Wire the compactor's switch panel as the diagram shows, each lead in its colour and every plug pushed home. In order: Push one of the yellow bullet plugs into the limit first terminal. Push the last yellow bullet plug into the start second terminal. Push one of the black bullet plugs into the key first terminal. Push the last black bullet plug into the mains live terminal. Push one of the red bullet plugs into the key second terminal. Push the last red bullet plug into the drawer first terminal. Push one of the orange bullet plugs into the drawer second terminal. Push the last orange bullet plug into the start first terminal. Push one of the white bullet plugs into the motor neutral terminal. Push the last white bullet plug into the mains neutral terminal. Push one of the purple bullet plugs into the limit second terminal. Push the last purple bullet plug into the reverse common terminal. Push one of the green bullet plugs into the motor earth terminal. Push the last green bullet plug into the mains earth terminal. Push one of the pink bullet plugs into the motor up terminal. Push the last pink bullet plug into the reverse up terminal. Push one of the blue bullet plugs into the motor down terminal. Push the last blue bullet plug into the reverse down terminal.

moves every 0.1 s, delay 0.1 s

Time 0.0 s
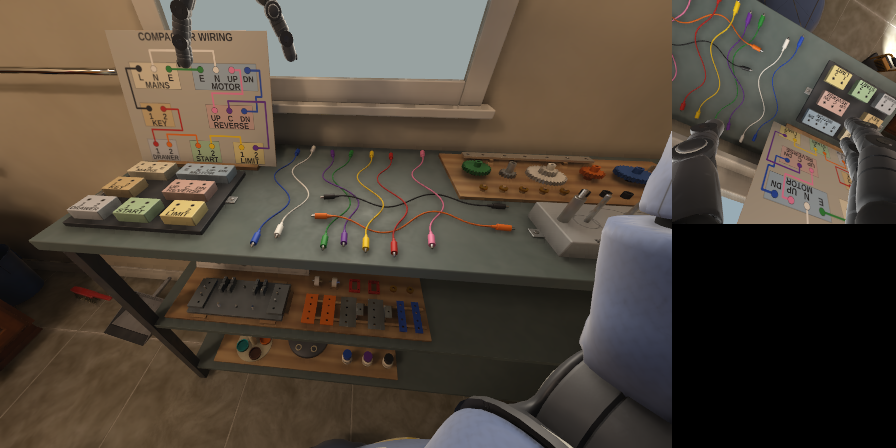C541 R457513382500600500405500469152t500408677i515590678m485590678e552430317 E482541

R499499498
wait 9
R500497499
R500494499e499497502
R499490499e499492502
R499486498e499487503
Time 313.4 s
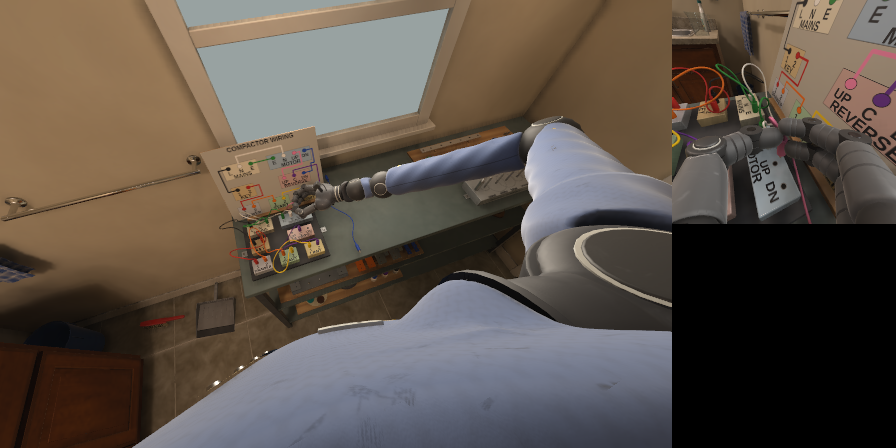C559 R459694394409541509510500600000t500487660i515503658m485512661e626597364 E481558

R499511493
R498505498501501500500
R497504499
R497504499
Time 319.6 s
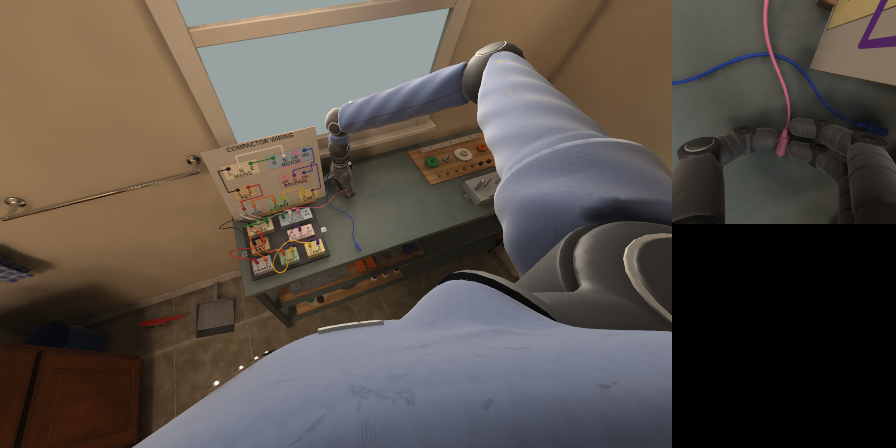C559 R507716426507600505443500582010t500482658i515515660m485514660e587571389 E481558

R499499498501503500500t500504500i500495500m500495500
R499499498500503500500t500499500i500496501m500499500
R499499498500503500500i500495500m500500499
R500499499500503500500i500495500
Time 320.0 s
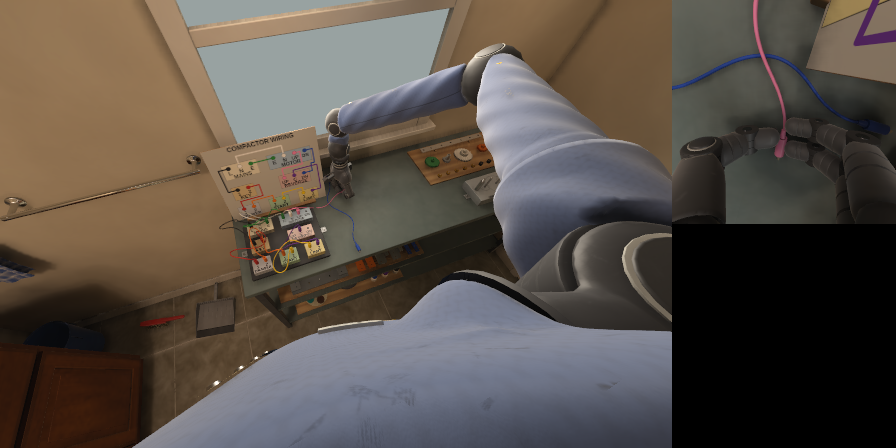C559 R507716426507600505446500584005t500483659i515510660m485512661e587572389 E481558

R500499499i500495500
Ri500495500
Rt500505498i500498499m500497499
hold
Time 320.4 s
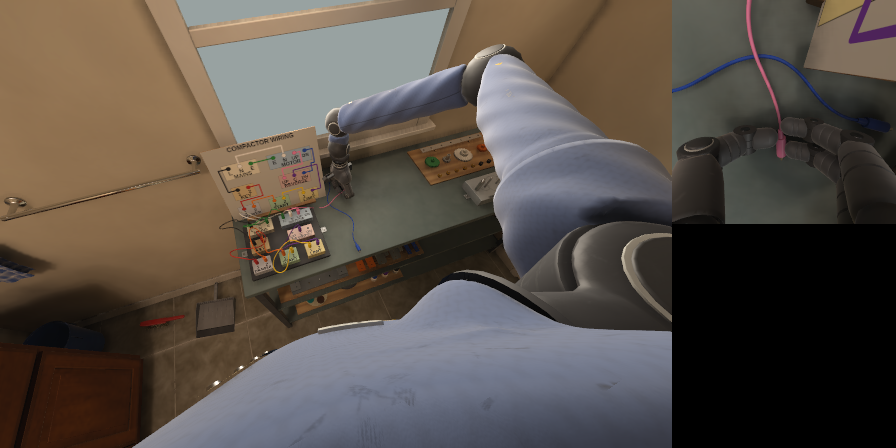C559 R507716426507600504449500586005t500481659i515505660m485512660e587572389 E481558

Rt500505498
Rm500496499
hold
hold
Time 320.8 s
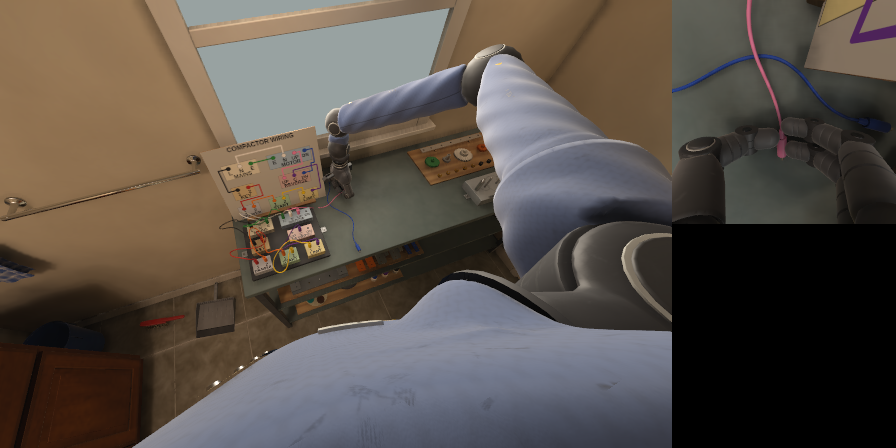C559 R507716426507600505449500586003t500483658i515506660m485512660e587572389 E481558

Ri500498499
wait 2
R500495498
R500491498
R499484498500501500500
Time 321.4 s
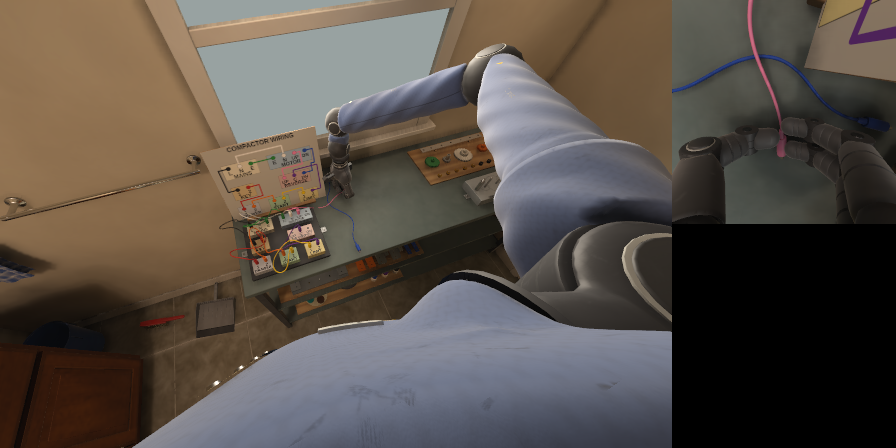C559 R507715426507600505449500586003t500483658i515506660m485511661e587572388 E481558

R498477496500501501500t500505498i500497498m500496498e507488500
R497469490500502506500e520485497
R495465482499504510500t500506498
R492462473498506516500t500506497i500496498m500495497
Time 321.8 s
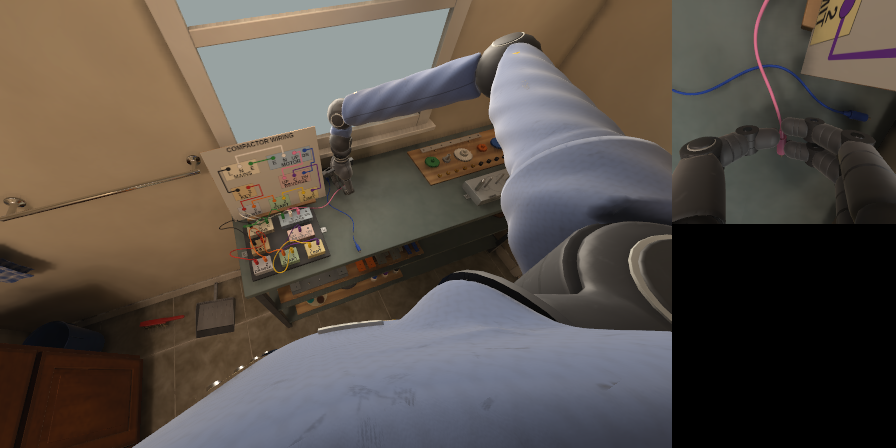C559 R507707424504600505450498587002t500484659i515506660m485511660e593566388 E481558

R489460466497507521500t500507497m500494497
R489459462495507523500t500507496i500495497e566500470
R487459460494508524500t500508496m500493497e563501467
R483462461494508525500i500494497e559503465
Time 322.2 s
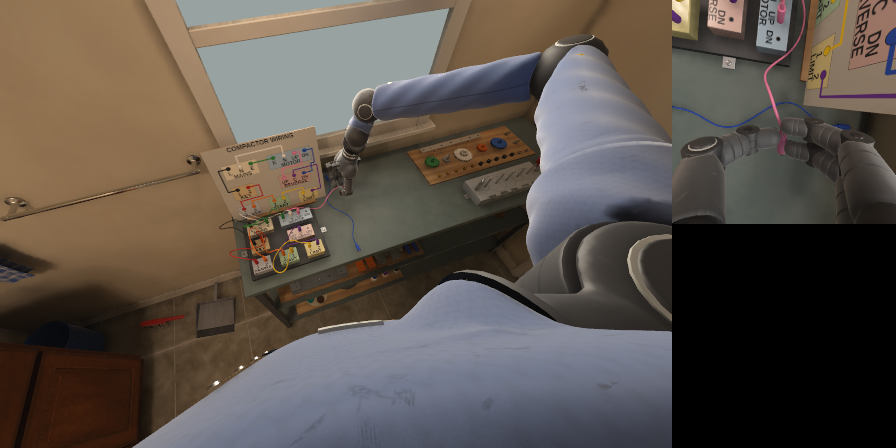C559 R501689409474596501462488592002t500484659i515505660m485511661e616564379 E481558

R479467462493508525500t500509495m500492496
R473477463492507525500i500494497
R466487465492506525500t500510494i500494496m500491495
R459496466492506525500
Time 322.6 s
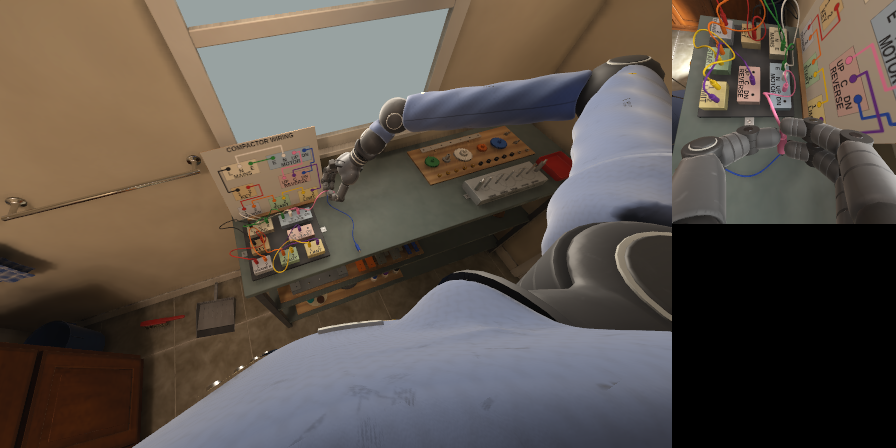C559 R490676394442582498478487597001t500484660i515504660m485511661e636567366 E481558

R454502467491506525500e507534486
R453505468491506524500t500512493i500493496m500490495e499538490
R453506468491505523500e494543491
R457508470493503520500e489542494
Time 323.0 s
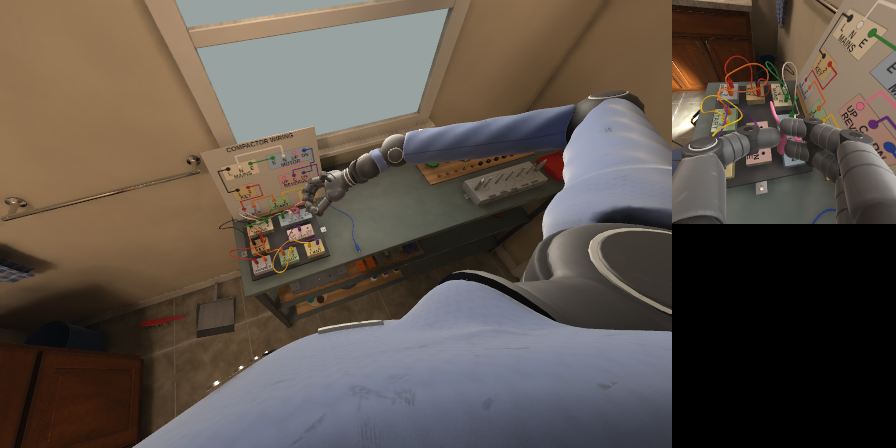C559 R473676382421561495488493599001t500484660i515504659m485511661e639580361 E481558

R462510474495503516500t500513492i500492495m500488494e485537497
R471514481497502510500e485531498
R481517488t500514491i500491495m500487494
R489520494
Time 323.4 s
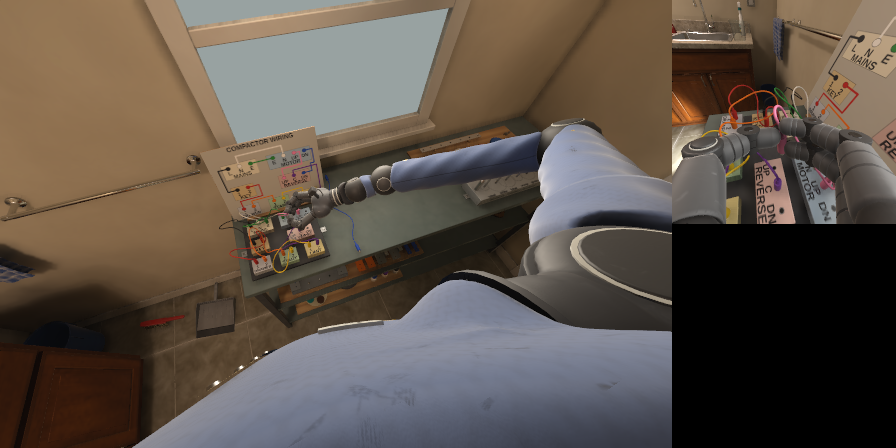C559 R456681371409542493493500600000t500484660i515503659m485511661e633596360 E481558

R494523497500500501500t500515490i500491494m500487493
R496522499
R497519499t500517490i500490494m500486493
R497514499e494506501
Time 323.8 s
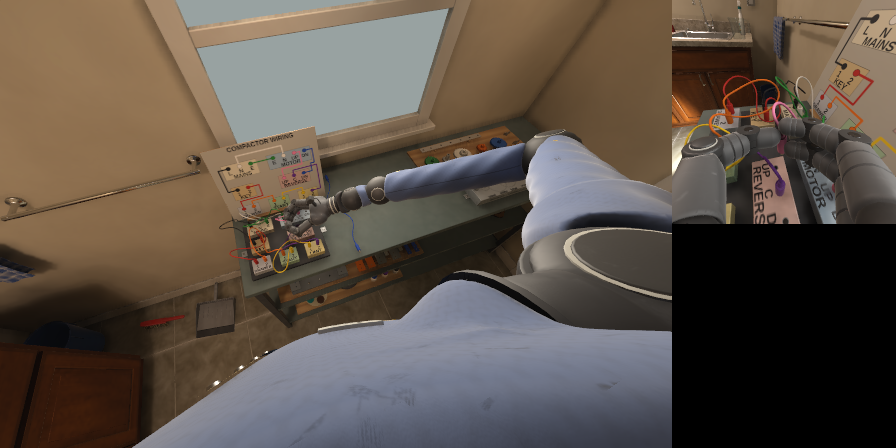C559 R454691370409541493492500600000t500484660i515503659m485511661e629603360 E481558

R498508499t500518488i500489493m500485492
hold
Rt500519487i500488493m500483492
R499499498
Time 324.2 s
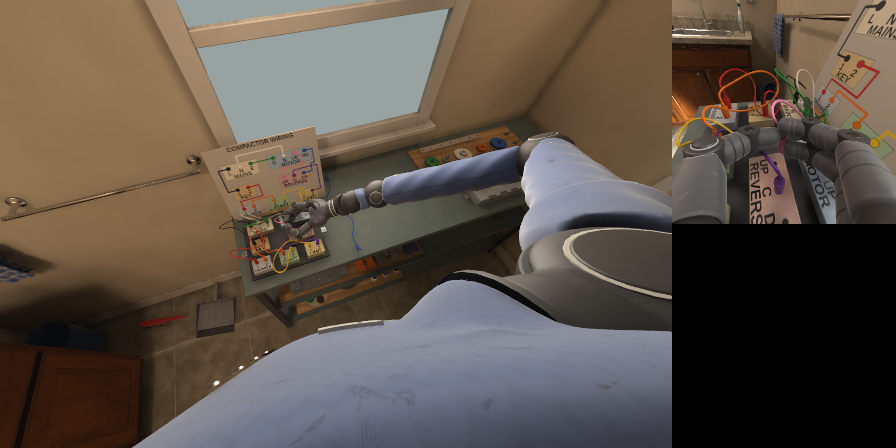C559 R454694370409541493493500600000t500485661i515502659m485511661e627605360 E481558

hold
Rt500521485i500488491m500482490
hold
R503501497
R507506492t500522484i500487490m500481489
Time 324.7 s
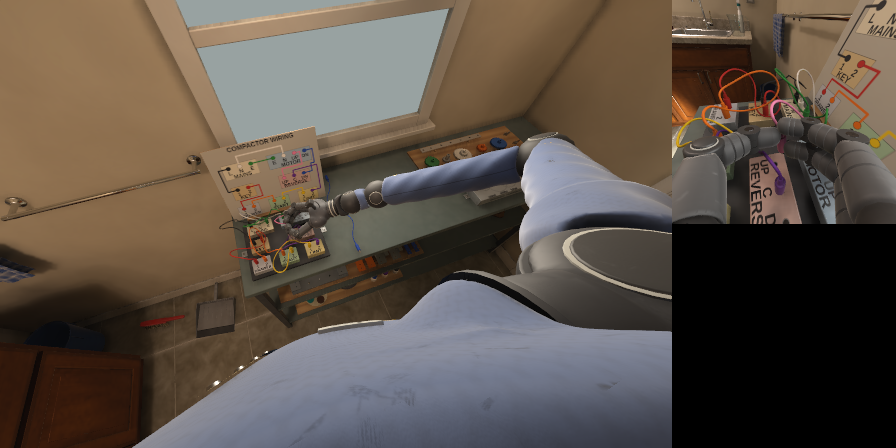C559 R453694370409541493493500600000t500485661i515501660m485511661e627605360 E481558

R507508491
R503506494t500523483i500486490
R499505497
R497504498t500524482m500480488
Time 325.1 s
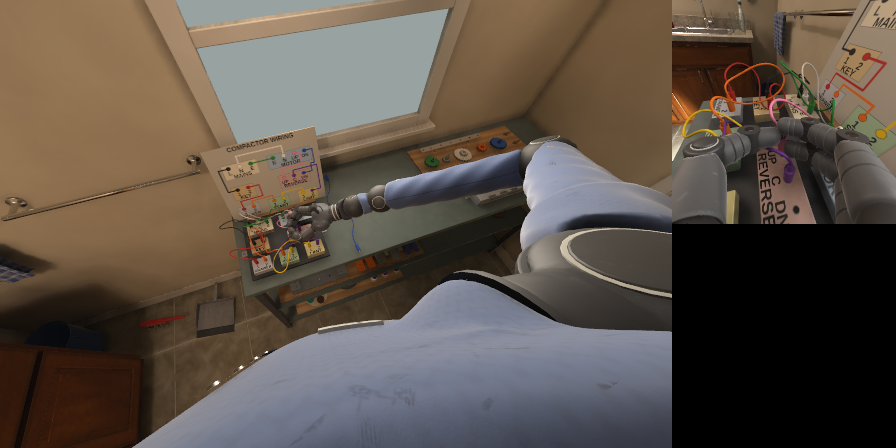C559 R456698368409541494493500600000t500485661i515501660m485511661e628606359 E481558

R496504498
R496504498i500485489m500479487
R498505498
R500507499
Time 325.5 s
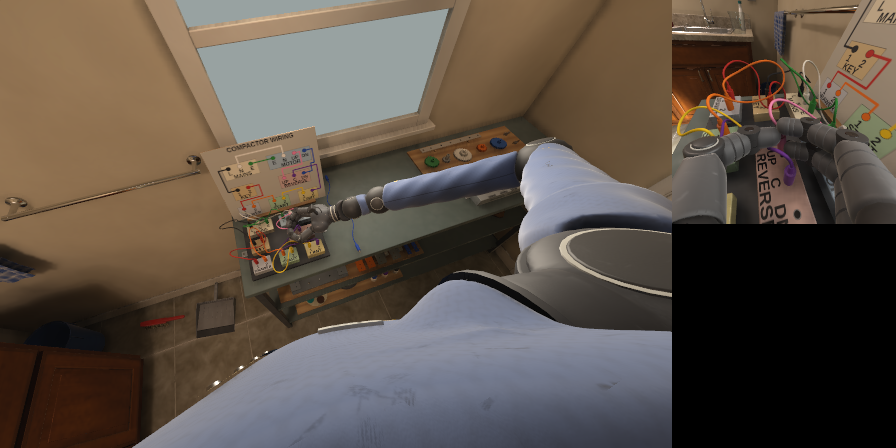C559 R455699368409541493493499600000t500485661i515501660m485511661e627607359 E481558

R502509500
R503510502
R504510503
R505513504
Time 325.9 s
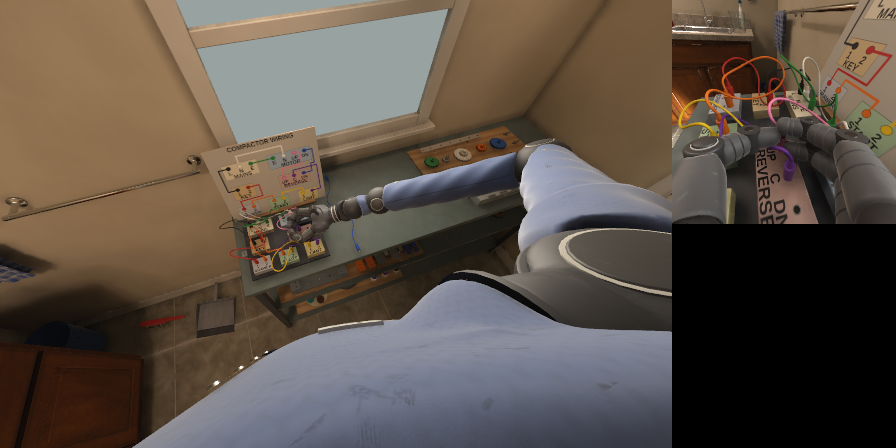C559 R455700369409540493492500600000t500484661i515500659m485510660e627608359 E481558

R503512505e499502500
R503511503e498501501
hold
hold
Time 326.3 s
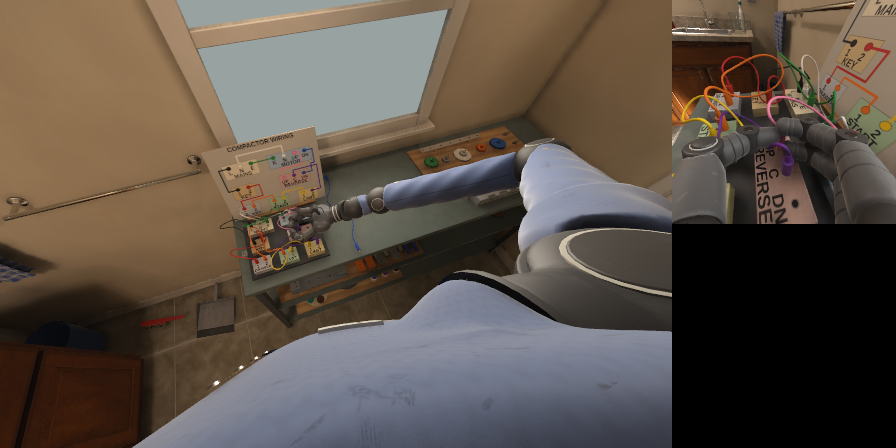C558 R456701370409540493492501600000t500484662i515500659m485509660e626608360 E481558

R501506501t500523484i500490492m500484491
R500501499t500511491i500503498m500496496
Rt500496495i500514500m500510499
Rt500491497i500520501m500515500
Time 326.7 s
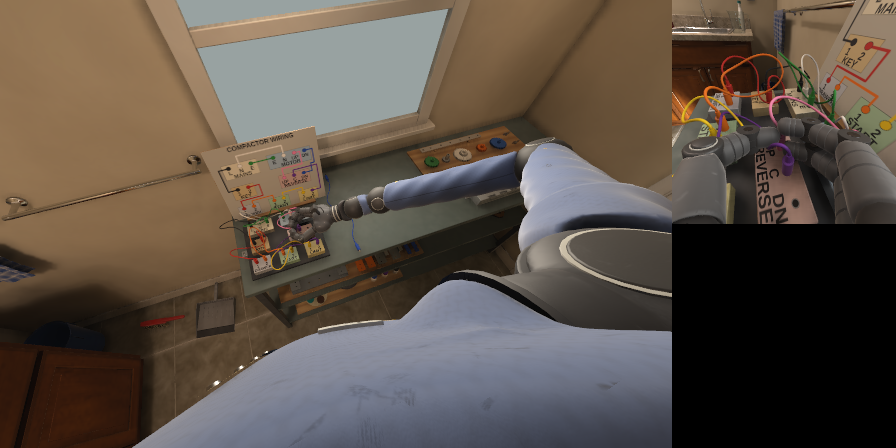C559 R456701369409541493493501600000t500484661i515503658m485510660e627607359 E481558

Rt500489499i500522502m500516501
R500498498t500491501i500515502m500509501
Rt500494501i500506501m500503501
Rt500496500
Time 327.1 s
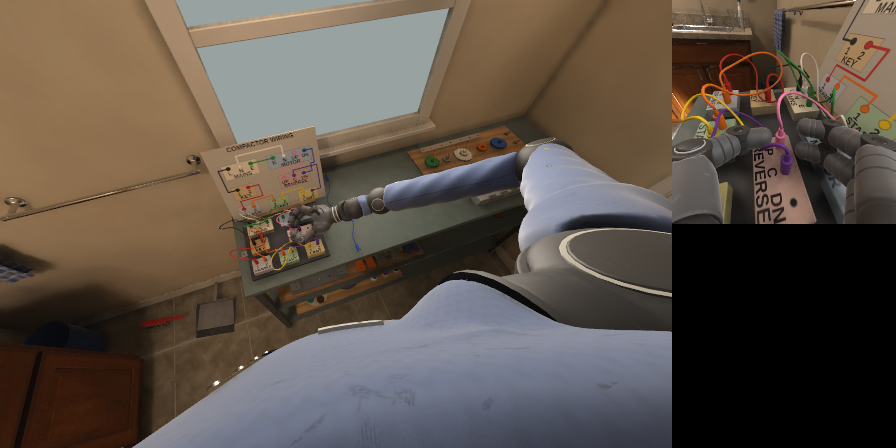C559 R456702369409541493493500600029t500474658i515525660m485525660e627607358 E481558

R500499499500500500500t500497500i500499500m500499500
R500498499t500498500
R500495498t500499501i500499500
R500490498t500500501
R501482498t500501501
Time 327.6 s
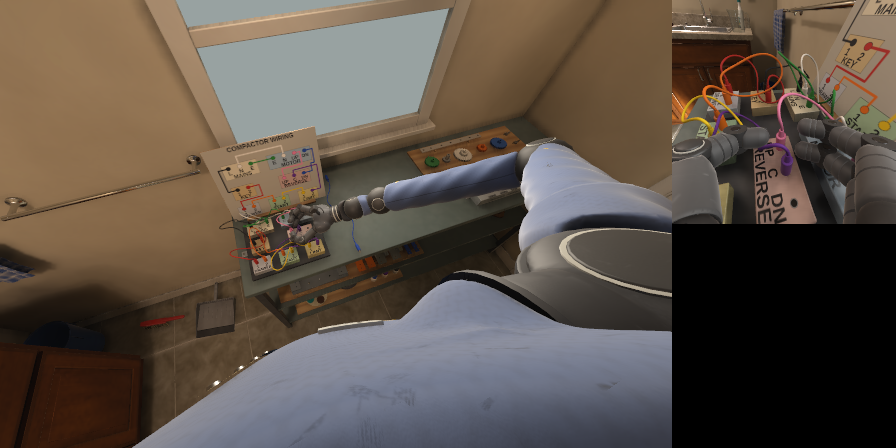C559 R457701369409541493493500600031t500471658i515525660m485524660e627607358 E481558

R502474499t500502500
R506466498502499500500t500503500e513480501
R510462499504498499500e517473501
R513466499510495498500
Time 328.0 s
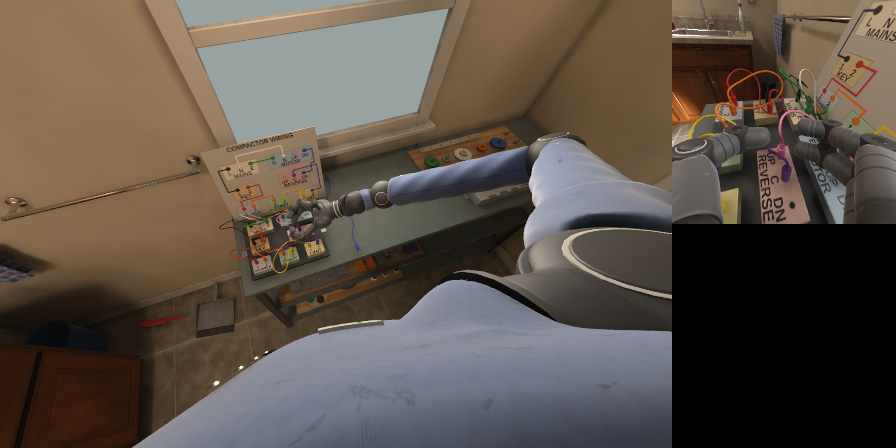C559 R458691369409541494492499600029t500473659i515524660m485524660e632601358 E481558

R515473499517491497500
R515482498524487496500
R514489497530483495500
R513494496532480494500e505477505
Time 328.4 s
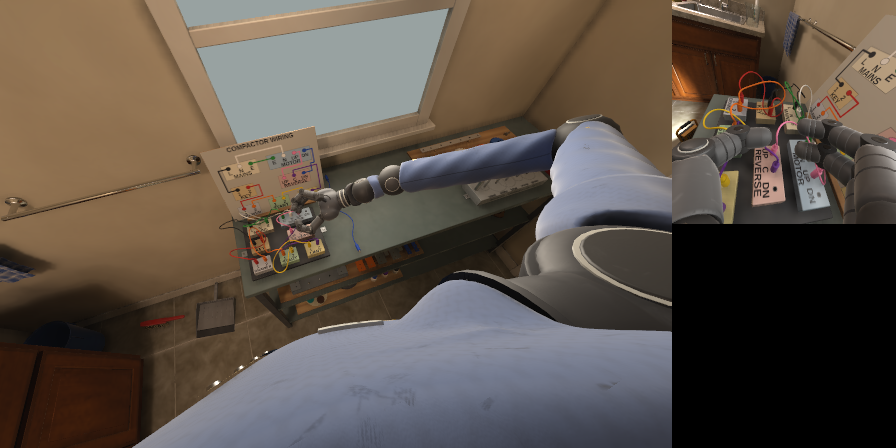C559 R465679369412546494480475595028t500474659i515524660m485524660e638591358 E481558

R513495497532479493500e503475507
R512495497531478493500e501477507
R512494496531477494500e502479505
R512494496530476494500
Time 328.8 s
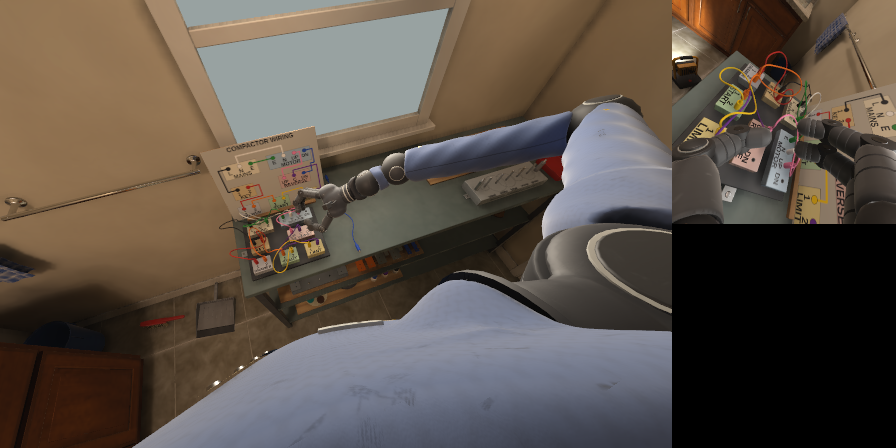C559 R471678368418557493452440564028t500474659i515524660m485524660e639581361 E481558

R512495496529475493500
R512494497529474493500
R513494497528473493500
R513495496526473493500e497479507
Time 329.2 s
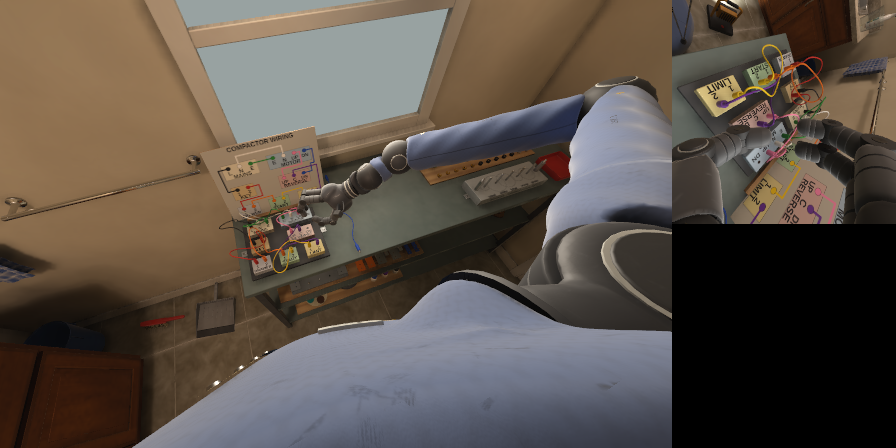C559 R477676367427568493432428511028t500474659i515524660m485524660e639573363 E481558

R512495497526472494500
R512495496525471494500
R512495496524470493500
R512495497523469493500e491480509
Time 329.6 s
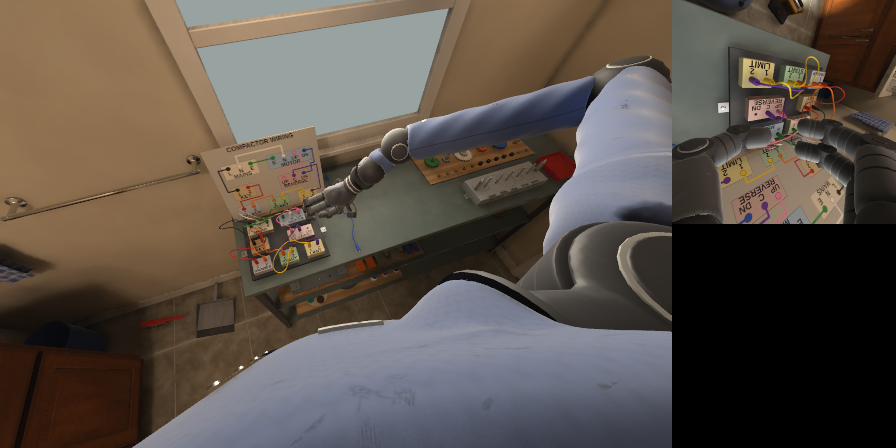C559 R483674366436577493433440455028t500474659i515524660m485524660e638566365 E481558

R512495496521468493500
R512495496520468493500
R513497496519467493500
R513498496519466494500e490483508
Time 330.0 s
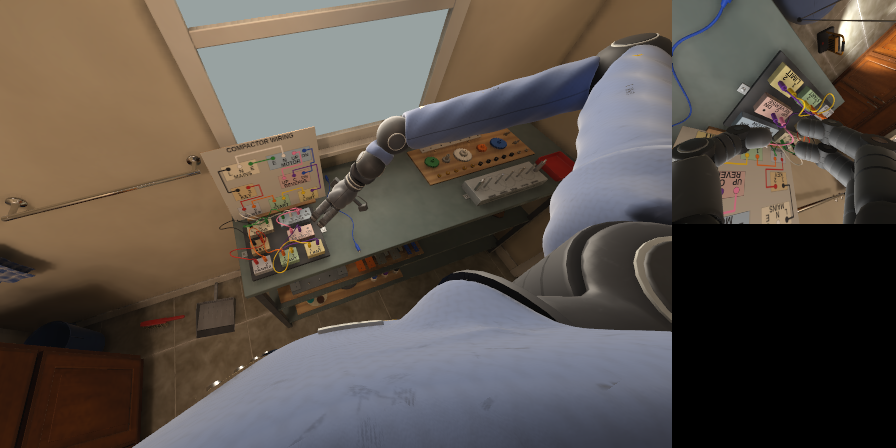C559 R488674365446584492456464418028t500474659i515524660m485524660e635559369 E481558

R513499496517466494500e490484508
R514500496516465493500e488488508
R514502495515465493500
R514503495514464494500e489487508
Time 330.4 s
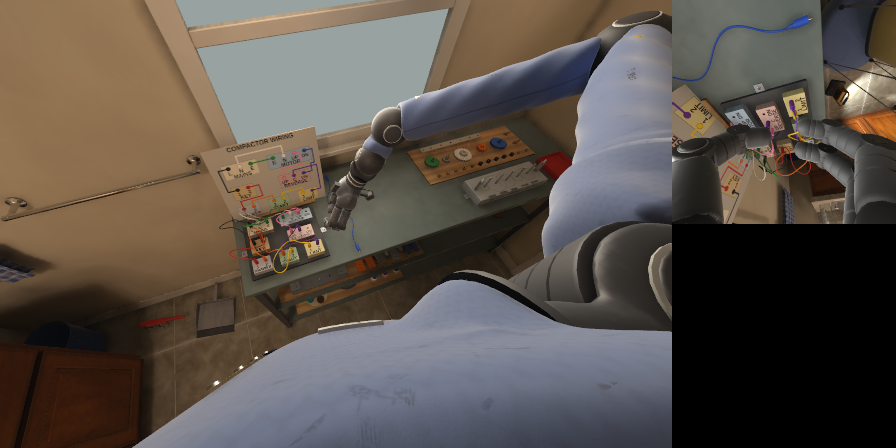C559 R495673364459591492508495400028t500474659i515524660m485524660e630552372 E481558

R514502496513464494500
R515502496511464493500
R514502495510463493500
R514502496509463494500e483486509
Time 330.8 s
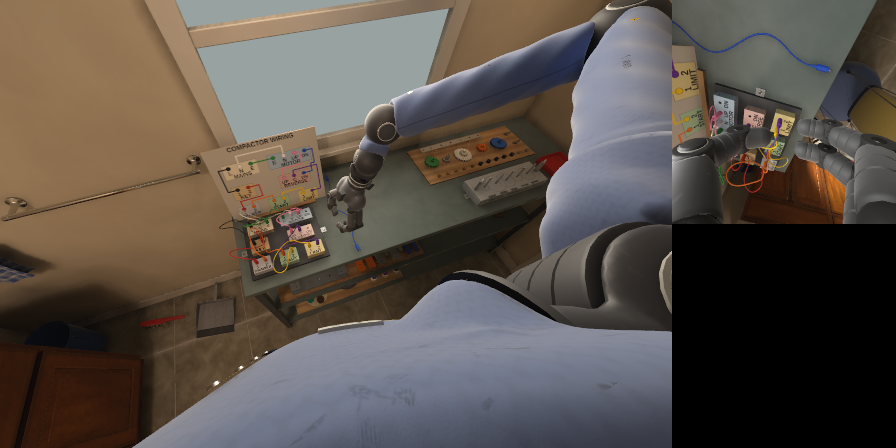C559 R502675362472596492558510419028t500474659i515524660m485524660e625547376 E481558

R514502496508463494500e483486509
R515502496507462494500
R515503495505462493500
R515503495504462493500e480491509
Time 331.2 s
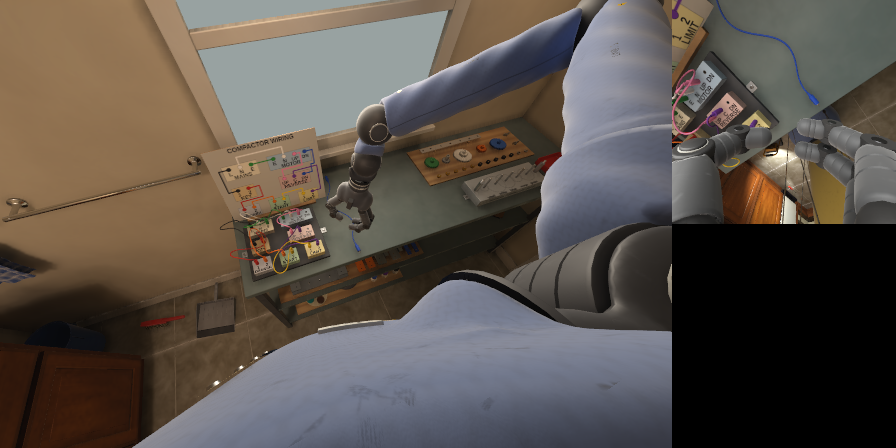C559 R509678361485598492593511465028t500474659i515524660m485524660e618543379 E481558

R514502496503462494500e484496507
R512507496501467495500e492511504
R510514497500473495500e492517504
R509524497500481496500e490520505
